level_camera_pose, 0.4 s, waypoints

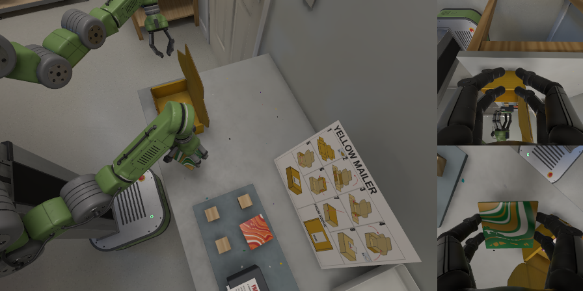R -89 758 275, 1 100 -1, -84 1 54, 84, tips 18 -52 148, 18 48 147, -18 48 147, -18 -52 147. L -217 772 748, 19 82 -54, 94 0 34, 16, tips 18 16 146, 18 -16 146, -18 -16 147, -18 16 147. Base. Camera 885, 2 93 37, 100 -3 0
R478690319501600499416501554084t500500500i500500500m500500500r500500500 L446693437519582446594500534016t500500500i500500500m500500500r500500500 B500500500

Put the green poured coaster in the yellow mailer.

R469690348501600500439501579069t500514500i500475498m500474498r500530498 Li500501500r500501499
